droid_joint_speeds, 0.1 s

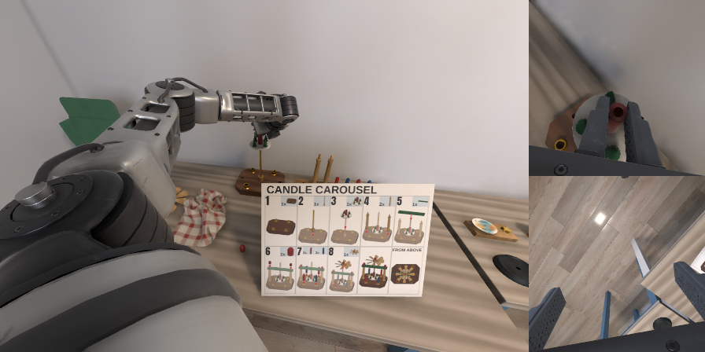R joints 159 62 -117 108 -50 114 -133, 300 -299 487, 0 0 -100, 0 100 0, 110. L joints 97 63 -108 78 46 -85 -80, 509 591 253, 14 75 -65, 98 -18 1, 16. Torso joints 472. Base. Head 50 37. Camera 95 67 559, 51 61 -61, 77 -64 0

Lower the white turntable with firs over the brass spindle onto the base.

[0.00, 0.00, 0.00, 0.00, 0.00, 0.00, 0.00, 0.00, -0.32, -0.08, -0.03, -0.12, -0.07, 0.23, 0.23, 1.00, 0.000, 0.000, 0.000, 0.00, 0.00, 0.00]
